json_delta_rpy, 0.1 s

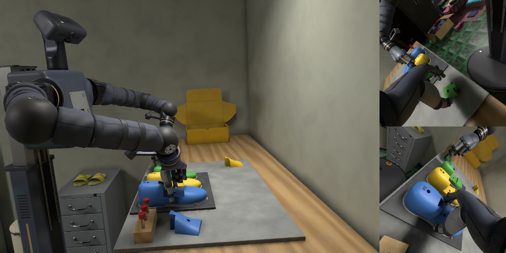R 471 -193 46, 8 0 -100, -8 100 0, 55, tips 15 11 125, 24 79 125, 6 83 125, -10 43 56, -22 41 51. L 373 140 71, 0 0 -100, 25 97 0, 57, tips 15 -11 125, 24 -83 126, 6 -83 126, -10 -40 66, -22 -39 59. Camera 608 -1006 402, -8 98 -17, 100 7 -6

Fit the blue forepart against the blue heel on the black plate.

{"right": {"position": {"x": 0.2, "y": 0.0, "z": -2.0}, "grip": 0.42}}
